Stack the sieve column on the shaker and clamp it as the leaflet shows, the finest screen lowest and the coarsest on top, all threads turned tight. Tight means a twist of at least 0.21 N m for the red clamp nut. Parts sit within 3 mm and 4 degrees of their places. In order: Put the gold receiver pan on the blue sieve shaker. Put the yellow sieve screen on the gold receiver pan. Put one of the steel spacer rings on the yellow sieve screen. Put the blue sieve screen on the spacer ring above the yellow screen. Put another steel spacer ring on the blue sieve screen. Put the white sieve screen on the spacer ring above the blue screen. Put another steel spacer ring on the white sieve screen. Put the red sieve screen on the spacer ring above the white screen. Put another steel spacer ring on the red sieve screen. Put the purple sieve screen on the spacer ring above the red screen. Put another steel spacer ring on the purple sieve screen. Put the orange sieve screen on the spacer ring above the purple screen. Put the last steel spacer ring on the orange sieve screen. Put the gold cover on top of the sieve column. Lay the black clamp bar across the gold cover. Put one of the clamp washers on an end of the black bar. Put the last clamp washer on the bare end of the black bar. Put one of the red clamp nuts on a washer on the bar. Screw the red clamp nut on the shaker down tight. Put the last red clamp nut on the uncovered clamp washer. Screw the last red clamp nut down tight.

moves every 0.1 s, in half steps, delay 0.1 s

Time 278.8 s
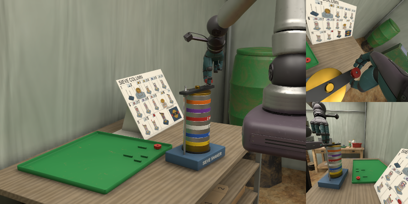C513 R552562611500600498496502600037t515521624i524572625m506573625r490540566l479539559e596455529

R502498503503410500500
R504496505502412503500
R504494505502410503500
R502492503502402503500e684608580
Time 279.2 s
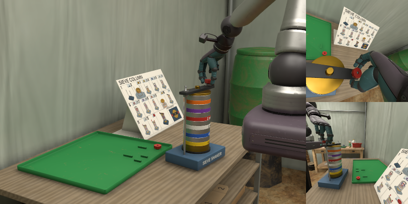C513 R552563611501600499443502582037t515521624i524572625m506573625r490540566l479539560e619461537

R504490502502394503500e665628581
R503492500502382503500e644652592
R500496500501372504500e614672607
R500498500500364503500
